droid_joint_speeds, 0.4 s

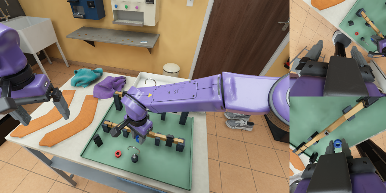R joints 124 -3 60 93 107 73 -94, 412 84 102, 0 0 -100, -50 -87 0, 26. L joints 169 82 48 126 60 148 -173, 326 325 296, 0 0 -100, 36 -93 0, 94. Torso joints 766. Base. Camera 131 14 606, 71 12 -69, 16 -99 0

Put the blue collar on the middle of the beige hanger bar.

[-0.10, -0.05, -0.07, -0.39, 0.01, 0.17, -0.34, 0.81, 0.00, 0.00, 0.00, 0.00, 0.00, 0.00, 0.00, 0.00, 0.001, 0.000, 0.000, 0.000]
